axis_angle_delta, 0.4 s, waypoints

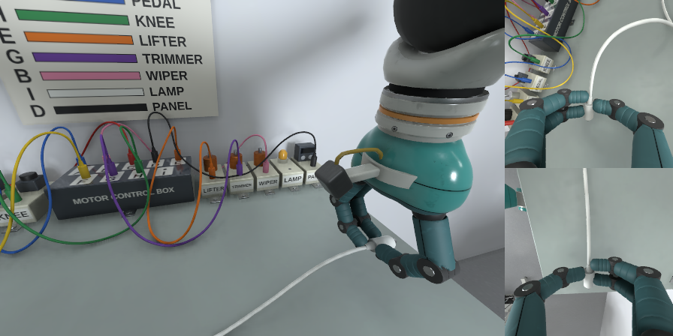R 355 -170 878, 9 -8 -99, 97 22 7, 7, tips 0 -13 129, 12 10 130, -12 12 131. L 302 411 882, 64 -31 -70, -76 -40 -52, 6, tips 0 13 128, 12 -8 130, -12 -12 131. Base. Head -7 25. Camera 199 -11 1063, 90 -11 -42, -12 -99 0

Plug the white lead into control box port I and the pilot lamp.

right position: 1.5 0.8 1.5; rotation: 0.89 -0.33 0.31 4.6; gripper: 0.0; thumb: 0.0 1.1 -0.6; index: 0.0 -0.9 -0.5; middle: 0.0 -1.1 -0.6
left position: 2.7 -3.0 1.2; rotation: -0.81 -0.58 0.10 14.8; gripper: 0.0; thumb: 0.0 -1.2 -0.7; index: 0.0 1.1 -0.6; middle: 0.0 1.1 -0.6
head: 0.1 0.0
